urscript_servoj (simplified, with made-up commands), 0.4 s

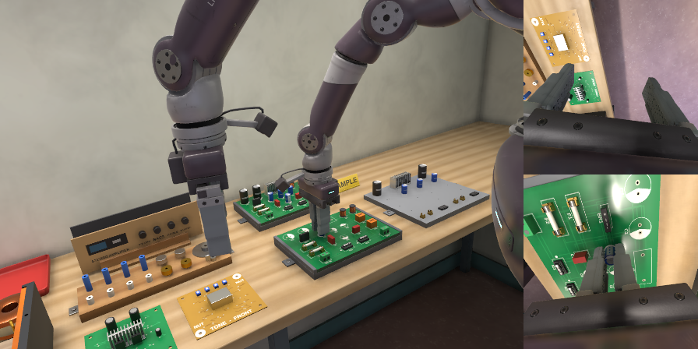R joints 0 39 47 66 0 27 125, 478 -187 33, 0 0 -100, 82 -57 0, 14. L joints -1 38 -4 100 0 46 37, 494 179 235, 0 0 -100, -59 81 0, 94. Torso joints 755. Base. Camera 205 538 482, 47 -81 -36, -88 -46 -11
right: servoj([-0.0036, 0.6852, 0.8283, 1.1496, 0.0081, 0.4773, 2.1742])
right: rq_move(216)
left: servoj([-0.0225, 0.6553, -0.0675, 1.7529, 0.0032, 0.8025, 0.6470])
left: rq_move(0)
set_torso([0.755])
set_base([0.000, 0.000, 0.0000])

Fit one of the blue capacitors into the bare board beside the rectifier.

right: servoj([-0.0023, 0.6867, 0.8292, 1.1493, 0.0078, 0.4760, 2.1728])
right: rq_move(175)
set_base([0.000, 0.000, 0.0001])
